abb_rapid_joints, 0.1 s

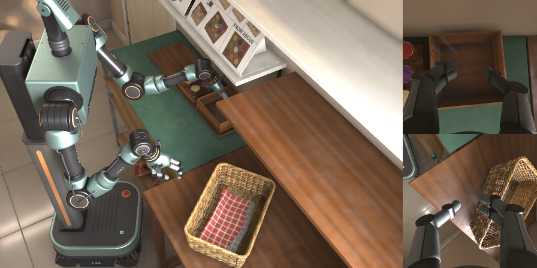R joints 0 16 140 20 -112 15, 428 -249 173, 43 7 -90, 90 0 43, 33, tips 0 -26 145, 12 25 147, -12 25 146. L joints 30 -8 85 -20 -87 113, 660 234 119, 45 21 -87, 42 -91 0, 47, tips 0 33 146, 12 -32 147, -12 -32 147. Torso joints 709. Base. Camera 482 -1174 1484, 3 65 -76, 100 -2 3
T_ROB_R: MoveAbsJ [0.1,15.8,140.1,19.7,-112.2,14.9], vmax, fine, tool0;
T_ROB_R: g_MoveTo 33.4;
T_ROB_R: Set_thumb [0.0,-25.9,145.4];
T_ROB_R: Set_index [11.5,24.7,146.6];
T_ROB_R: Set_middle [-11.5,24.5,146.3];
T_ROB_L: MoveAbsJ [29.6,-7.9,85.2,-20.0,-87.3,112.8], vmax, fine, tool0;
T_ROB_L: g_MoveTo 47.4;
T_ROB_L: Set_thumb [0.0,32.6,145.7];
T_ROB_L: Set_index [11.5,-31.7,146.7];
T_ROB_L: Set_middle [-11.5,-32.0,147.0];
Set_torso [709.1];
Set_base [0.0,0.0,0.0];

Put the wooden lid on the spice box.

T_ROB_R: g_MoveTo 33.5;
T_ROB_R: Set_thumb [0.0,-26.0,145.4];
T_ROB_R: Set_index [11.5,24.8,146.5];
T_ROB_R: Set_middle [-11.5,24.6,146.3];
T_ROB_L: MoveAbsJ [29.8,-7.6,84.6,-19.4,-87.1,113.0], vmax, fine, tool0;
T_ROB_L: Set_thumb [0.0,32.9,145.8];
T_ROB_L: Set_index [11.5,-31.2,147.2];
T_ROB_L: Set_middle [-11.5,-31.9,147.1];
Set_base [-0.1,0.3,0.0];
